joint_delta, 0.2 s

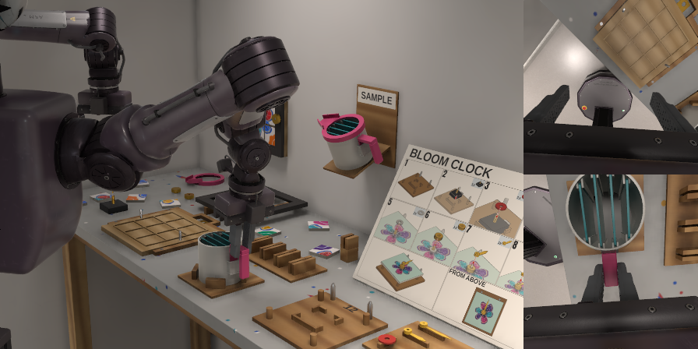R joints 29 125 -39 138 -55 18 76, 297 -376 93, 11 12 -99, 76 -65 1, 17. L joints 130 0 -116 74 -78 45 159, 512 -14 233, 0 0 -100, 0 -100 0, 110. Torso joints 686. Base. Camera -1056 -718 652, 94 21 -28, 22 -98 0

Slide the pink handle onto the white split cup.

R491491494497503487498483 L500498499498500501499500 B500500500
